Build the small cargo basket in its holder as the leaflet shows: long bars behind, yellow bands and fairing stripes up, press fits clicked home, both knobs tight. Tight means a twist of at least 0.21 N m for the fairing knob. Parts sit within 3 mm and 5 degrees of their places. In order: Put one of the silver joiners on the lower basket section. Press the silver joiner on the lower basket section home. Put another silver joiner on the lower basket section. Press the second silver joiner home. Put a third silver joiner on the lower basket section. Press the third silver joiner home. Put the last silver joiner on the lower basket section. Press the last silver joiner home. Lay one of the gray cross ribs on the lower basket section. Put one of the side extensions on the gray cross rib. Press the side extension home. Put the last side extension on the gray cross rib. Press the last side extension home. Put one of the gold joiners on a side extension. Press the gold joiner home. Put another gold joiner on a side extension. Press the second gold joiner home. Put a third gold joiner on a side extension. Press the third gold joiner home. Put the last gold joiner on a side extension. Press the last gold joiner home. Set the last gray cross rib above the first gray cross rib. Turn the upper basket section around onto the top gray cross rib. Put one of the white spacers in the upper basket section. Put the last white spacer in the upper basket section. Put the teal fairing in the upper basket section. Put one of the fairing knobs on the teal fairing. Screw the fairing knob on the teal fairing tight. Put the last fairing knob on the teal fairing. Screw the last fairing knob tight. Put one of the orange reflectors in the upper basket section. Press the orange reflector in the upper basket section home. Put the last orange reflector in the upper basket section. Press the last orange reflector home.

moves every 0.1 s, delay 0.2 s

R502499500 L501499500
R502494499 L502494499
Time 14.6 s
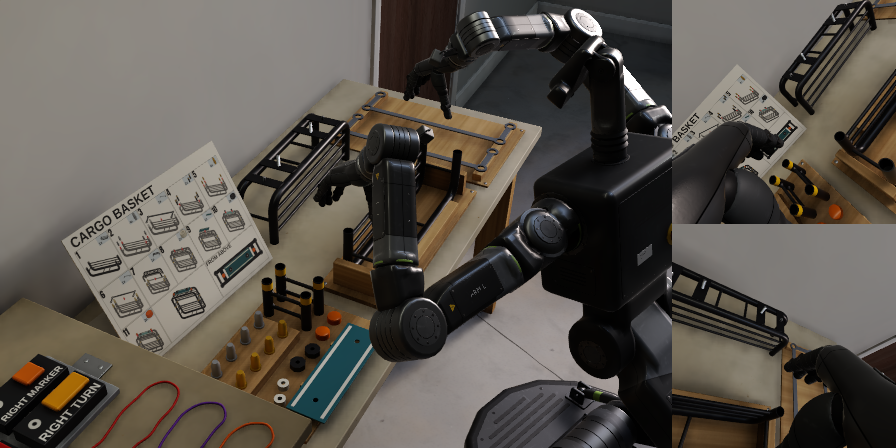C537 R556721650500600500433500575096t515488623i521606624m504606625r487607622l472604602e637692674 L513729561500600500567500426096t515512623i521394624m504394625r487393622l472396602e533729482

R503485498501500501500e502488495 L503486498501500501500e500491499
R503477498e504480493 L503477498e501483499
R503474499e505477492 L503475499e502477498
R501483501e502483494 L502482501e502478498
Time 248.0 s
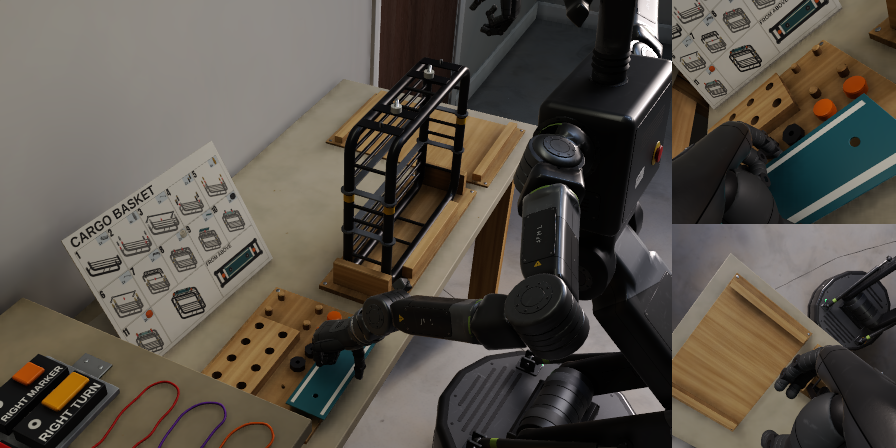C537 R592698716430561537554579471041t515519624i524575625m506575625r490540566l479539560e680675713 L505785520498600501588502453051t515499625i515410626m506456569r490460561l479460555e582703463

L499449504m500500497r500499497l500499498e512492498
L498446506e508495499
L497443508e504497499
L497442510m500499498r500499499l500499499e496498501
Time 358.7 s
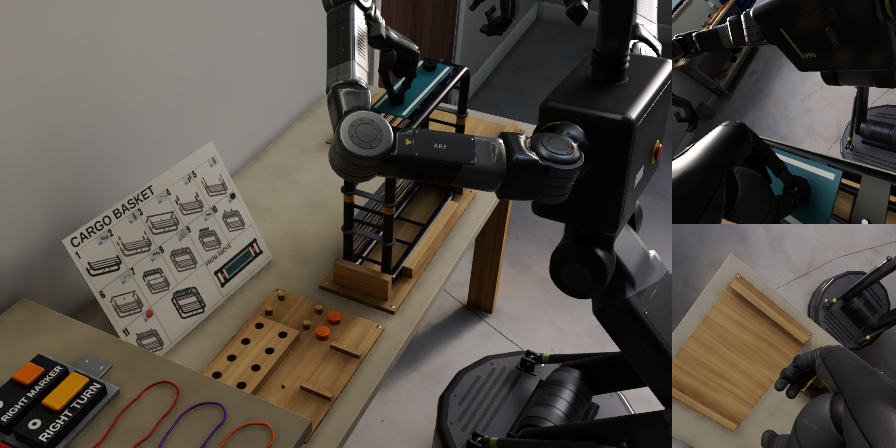C537 R592699717430561537554579471041t515519624i524575625m506575625r490540566l479539560e680675713 L535691611500600500406500466002t515465624i515439626m506456574r490460566l478461559e515680538

L500499497501436500500i501504499
L500499499501436500500
L500498500501438500500
L501498500501440500500e512478482
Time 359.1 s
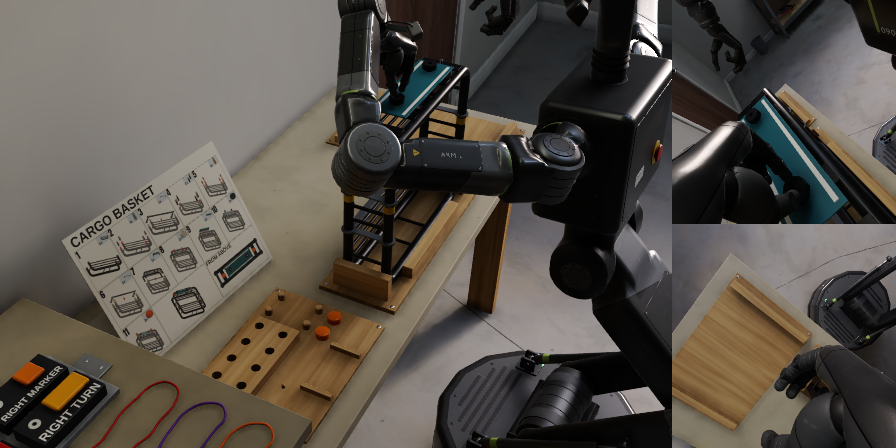C537 R592698717430561537554579471041t515519624i524575625m506575625r490540566l479539560e680675713 L535690610500600499456499410001t515465624i516441626m506456574r490460566l478461559e518677521

L501499500501440500500
L500499499501440501500
L500499500501438501500e508461521
L500499500500437500500e511453532
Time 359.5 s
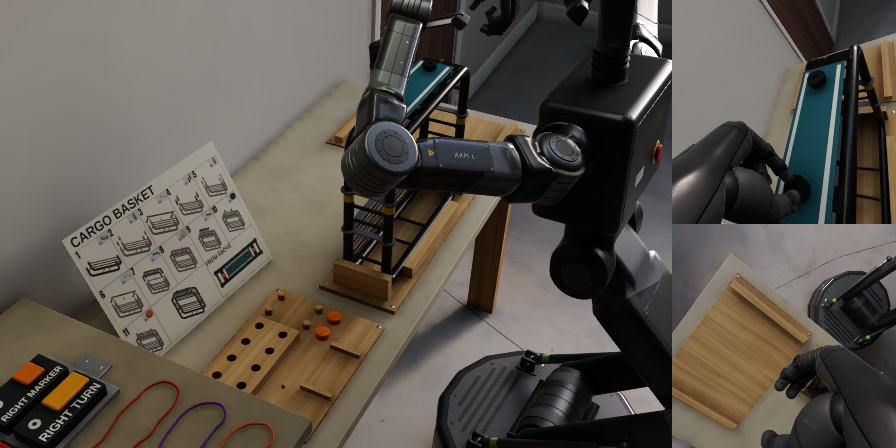C537 R592699717430561537554579471041t515519624i524575625m506575625r490540566l479539560e680675713 L535690610500600499526499403001t515465624i516442626m506456574r490460566l478461559e521671516

L501499500500436500500e514450542
L501499500500435500500e527440545
L500499500499434501500e542433545
L499499499499439501500e543444543
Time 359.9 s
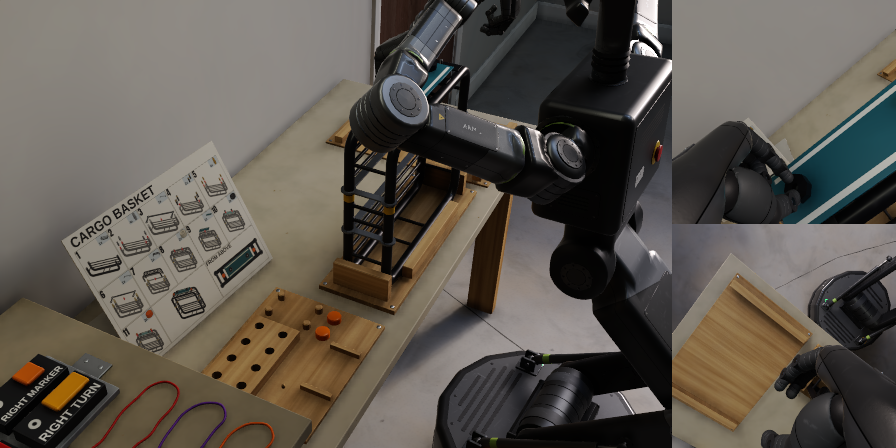C537 R592699717430561537554579471041t515519624i524575625m506575625r490540566l479539560e680675713 L535691610501600501594499465001t515465624i516442626m506456574r490460566l478461559e528649531

L500504499500461501500
L500509499500483500500
L499509497
Li499499500
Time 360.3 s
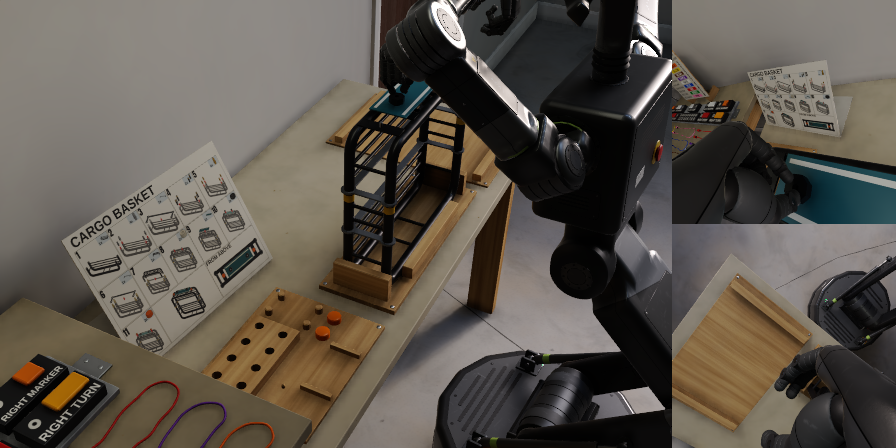C537 R593699717430561537554579471041t515519624i524575625m506575625r490540566l479539560e680675713 L536691611499600500595501532001t515465624i516442626m506456574r490460566l478461559e539635543

hold
Li499497501
Li499496501
L500506498499516499500
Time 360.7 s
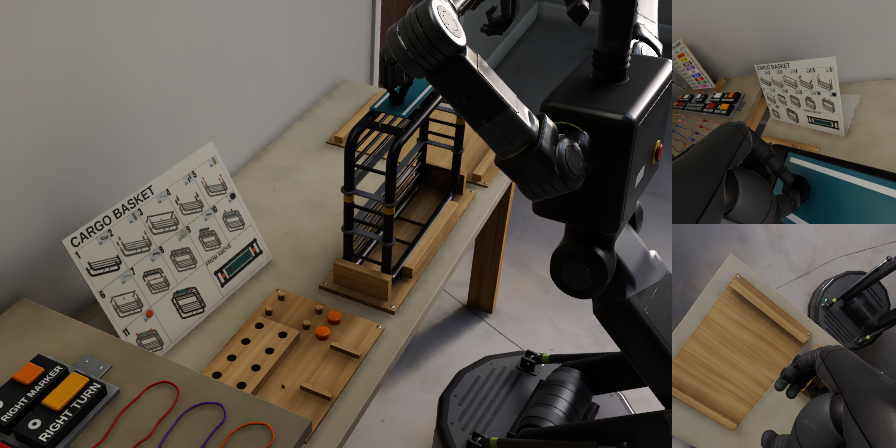C537 R592699717430561537554579471041t515519624i524575625m506575625r490540566l479539560e680675713 L535692611499600501594501533000t515465624i516444625m506456574r490460566l478461559e539635543

L500506498499541499500e487516468
L500506498499559499500i499496501e480529450
L500506498500566499500e478540444
L500506499499565499500i499496502e479546448
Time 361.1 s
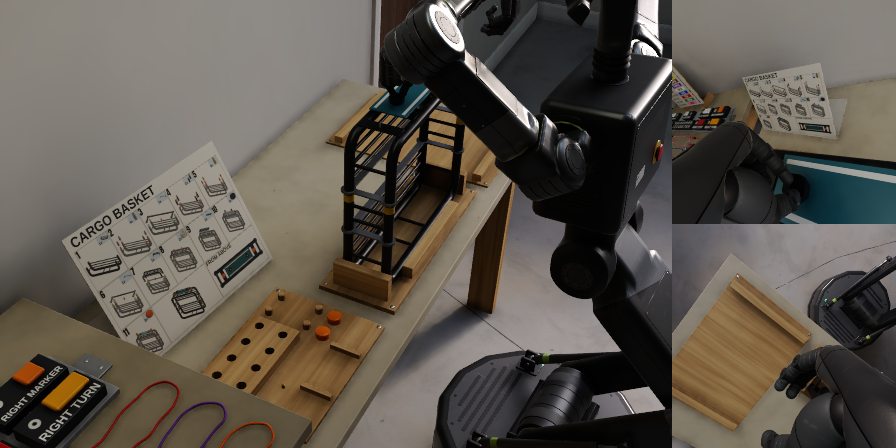C537 R592699717430561537554579471041t515519624i524575625m506575625r490540566l479539560e680675713 L535692610499600500600501501000t515464624i516443625m506456574r490460566l478461559e535640532

L500506500499564499500e483547455
L500506500499562499500e486546465
L500507500500561499500e485548477
L501507500500560500500e479554494
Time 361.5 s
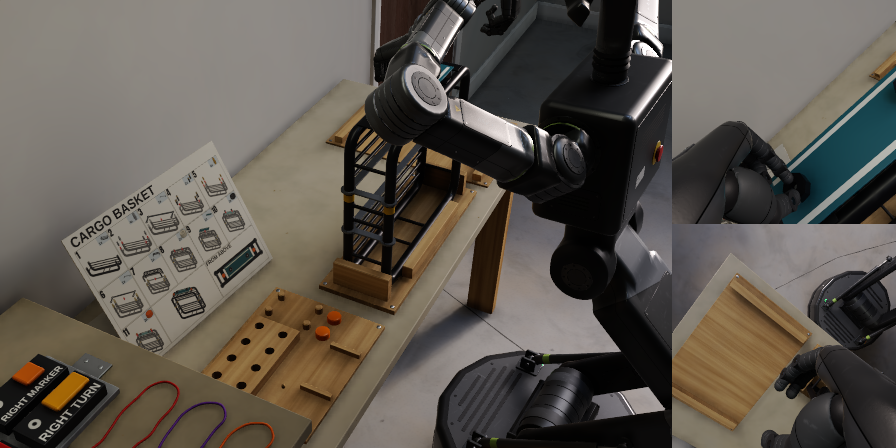C537 R592698716430561537554579471041t515519624i524575625m506575625r490540566l479539560e680675713 L535692610500600500566500425000t515465624i516442626m506456574r490460566l478461559e528656515

L500507500499561500500i499495500e474557513
L500507500499563500500e476548525
L500506500499566499500e481532532
L501506499499567499500i499494501
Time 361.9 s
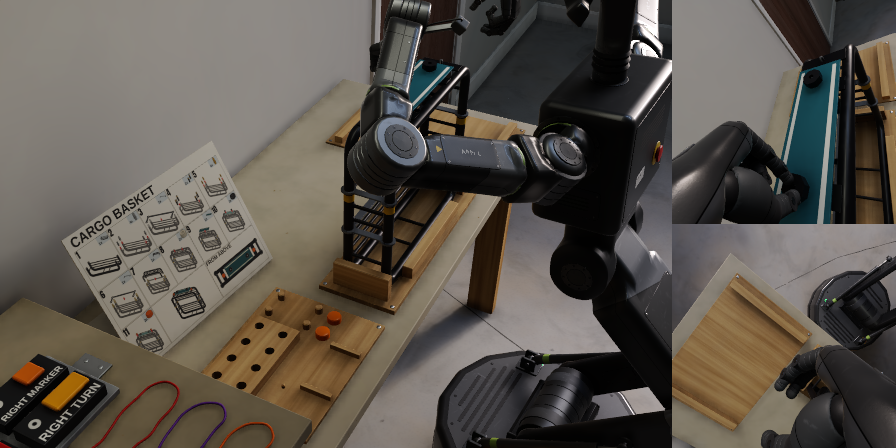C537 R592699717430561537554579471041t515519624i524575625m506575625r490540566l479539560e680675713 L535692610499600500492500400000t515465624i516443625m506456574r490460566l478461559e520675517

L501505499499567500500i499493502
L501504499500564500500
L501499499500543499500
L501495499500516499500e499497516
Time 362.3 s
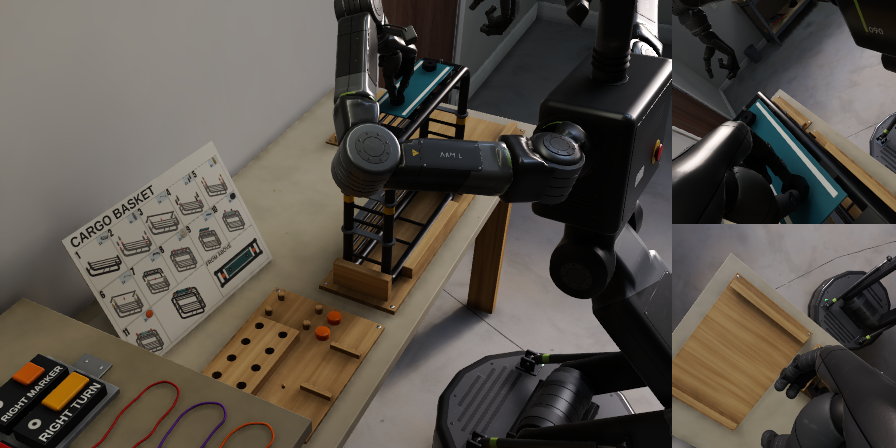C537 R592699717430561537554579471041t515519624i524575625m506575625r490540566l479539560e680675713 L535692610499600500418499443000t515465624i516443624m506456574r490460566l478461559e515681535

L501494498500480500500i498494502e503492481
L501495497500452501500i500501500
L500498497500437501500i501504499
L500499498501435500500i501505499
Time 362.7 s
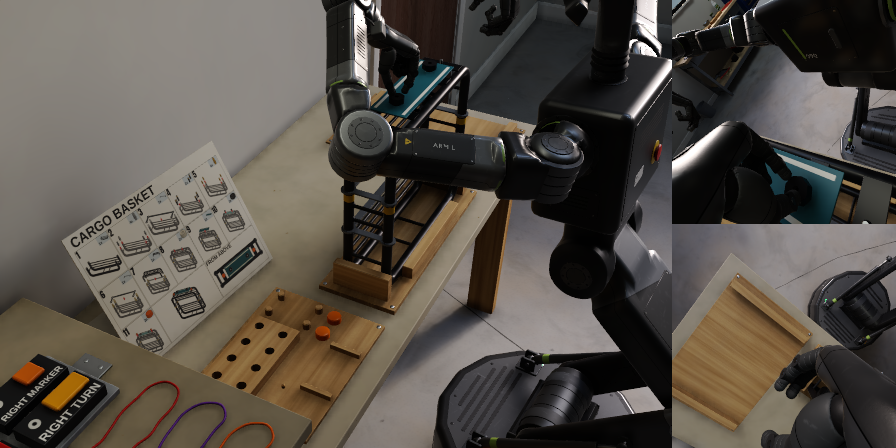C537 R592699717430561537554579471041t515519624i524575625m506575625r490540566l479539560e680675713 L535691611500600499414500449004t515465624i515436627m506456574r490460566l478461559e516679532

L500499499502436500500e515485460
L500499500502438501500
L501498500501440501500
L501499500501440500500
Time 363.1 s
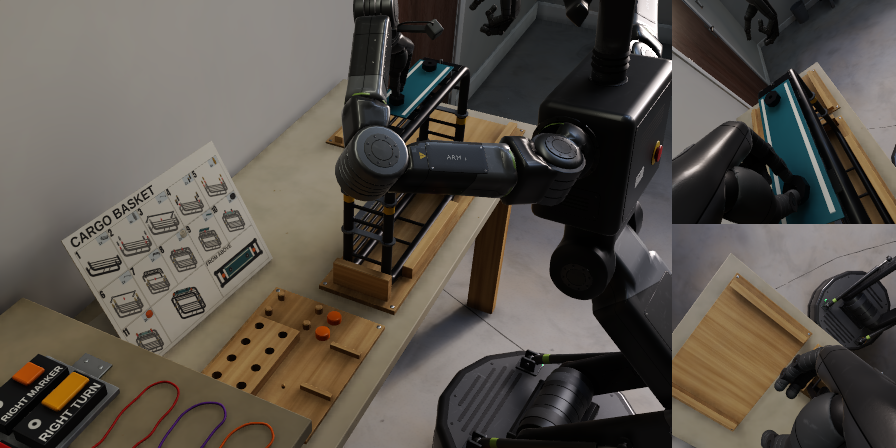C537 R592698717430561537554579471041t515519624i524575625m506575625r490540566l479539560e680675713 L535691610500600499483499401001t515465624i516441626m506456574r490460566l478461559e521674517

L500499500501439500500e507467514
L500499500501438500500e509459526
L500499500500437501500e512452536
L500499500500436501500e517450546
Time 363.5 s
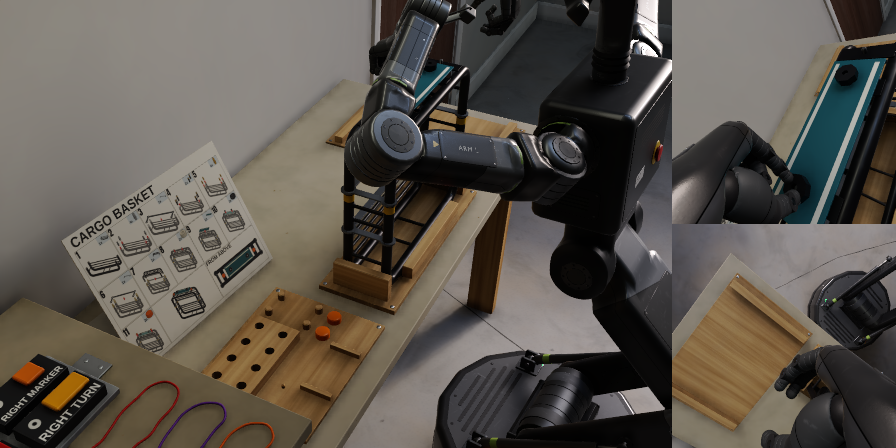C537 R592699717430561537554579471041t515519624i524575625m506575625r490540566l479539560e680675713 L535691610501600500561499421001t515465624i516442626m506456574r490460566l478461559e524661520

L500498500499435501500e530440547
L500499500499434500500e542437547
L500501499500446501500e536454539
L500507498500470501500
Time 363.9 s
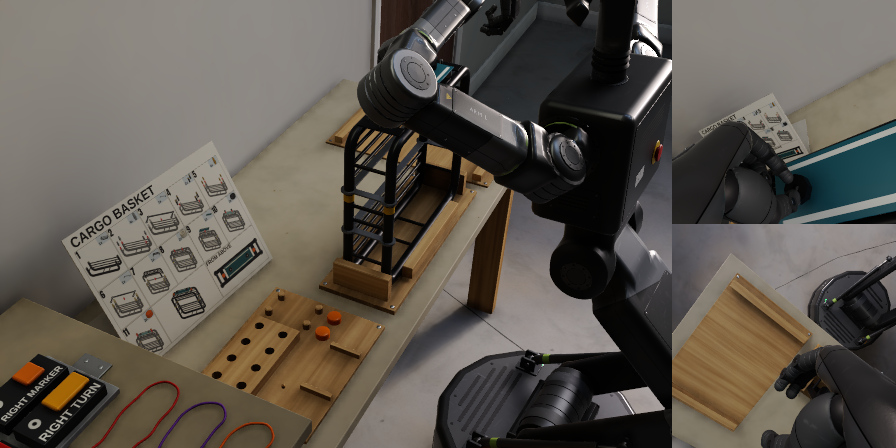C537 R592699717430561537554579471041t515519624i524575625m506575625r490540566l479539560e680675713 L535691610501600500600499496001t515465624i516442626m506456574r490460566l478461559e534639537

L499509498500504500500
L498507498500536499500e487516471
L500506498499558499500
L500506499499566499500
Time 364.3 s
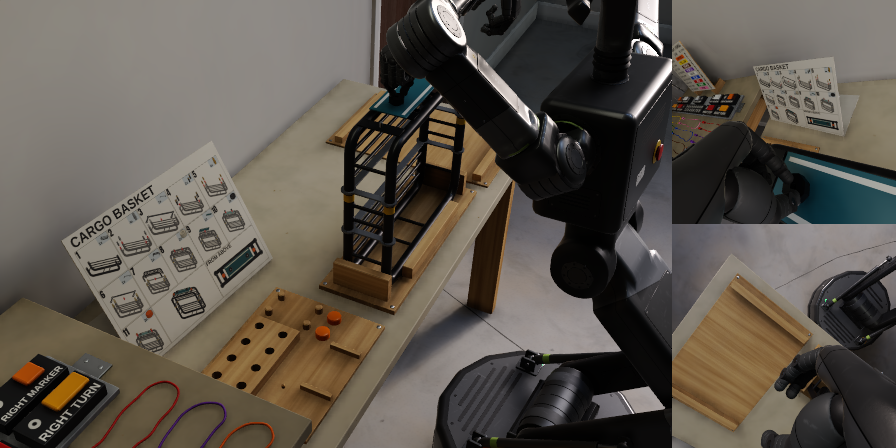C537 R592699717430561537554579471041t515519624i524575625m506575625r490540566l479539560e680675713 L535692610499600501597501522000t515465624i516443625m506456574r490460566l478461559e537637538

L500506499499566499500i500498500
L501506500499565499500
L501506500499562500500
L501506500500560500500
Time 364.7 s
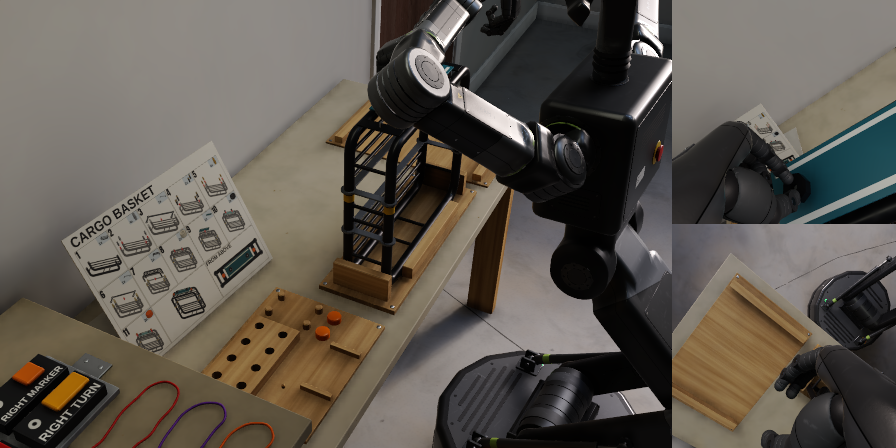C537 R592699717430561537554579471041t515519624i524575625m506575625r490540566l479539560e680675713 L535692610500600500581500441000t515464624i516442625m506456574r490460566l478461559e528653519

L501506500500559500500e484547489
L501506499500559499500i500498501e481547504
L501506499499560499500e481539516
L501506499499563499500i499497502e483527527
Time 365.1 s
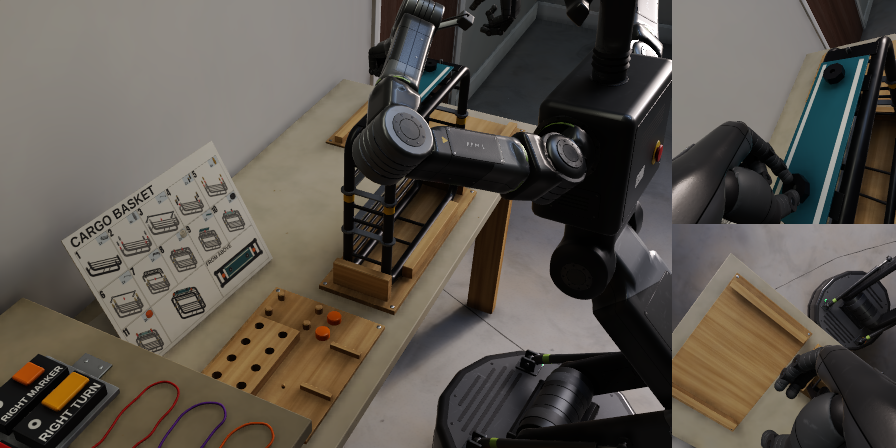C537 R592699717430561537554579471041t515519624i524575625m506575625r490540566l479539560e680675713 L535692610499600500514500401000t514465624i516443625m506456574r490460566l478461559e523670514

L501506499500565500500t501500501e484518537
L501506499500567500500e485515547
L501505499499566500500i499494501e488510554
L501501499499547500500e493504543
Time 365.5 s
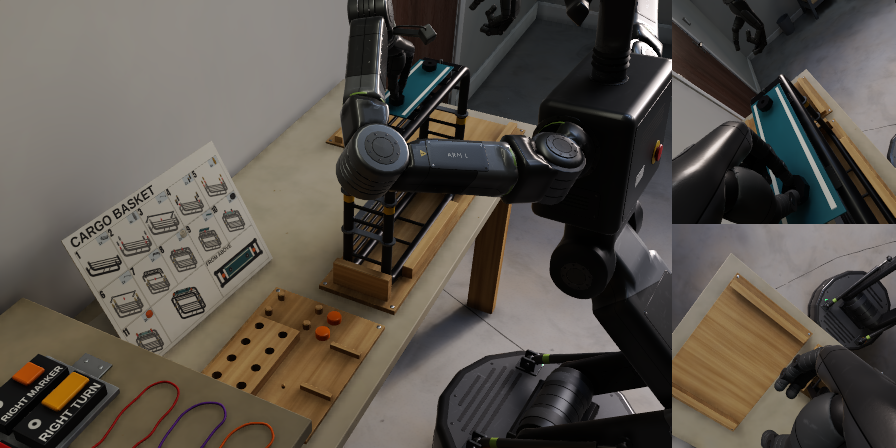C537 R592699717430561537554579471041t515519624i524575625m506575625r490540566l479539560e680675713 L535692610499600501435500424000t515465625i516444625m506456574r490460566l478461559e517678527

L500496499500523499500t500500499i499493501
L500495498i499495501
L500495498i500501500
hold
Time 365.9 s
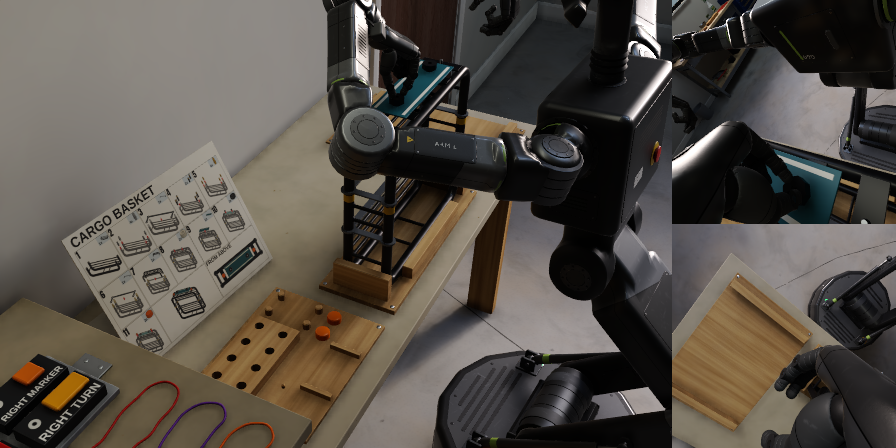C537 R592699717430561537554579471041t515519624i524575625m506575625r490540566l479539560e680676713 L535691611500600500406500467002t516465625i515439626m506456574r490460566l478461559e515678539

Li501503499
hold
L500499499500491501500i500501500
L500500499500468501500e505496469
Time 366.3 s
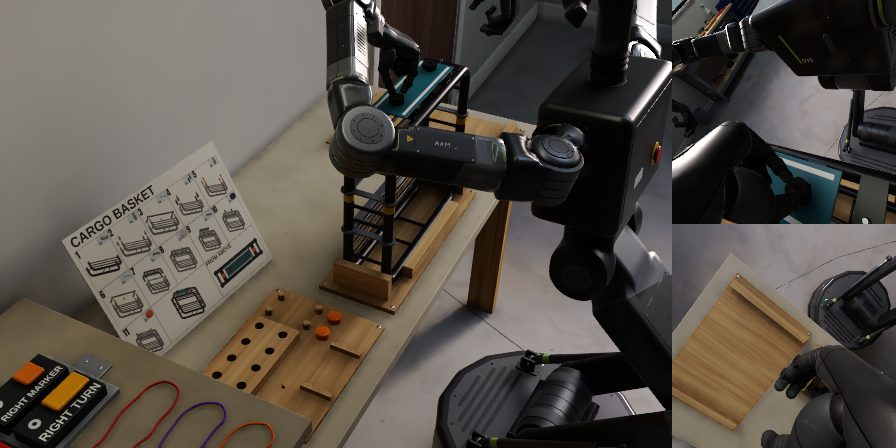C537 R592699717430561537554579471041t515519624i524575625m506575625r490540566l479539560e680676713 L535691610500600500405500468001t515465624i516441625m506456574r490460566l478461559e515678539

L501499498500446500500
L501499497501436500500
L501499497501435500500e515489453
L500499499501437500500
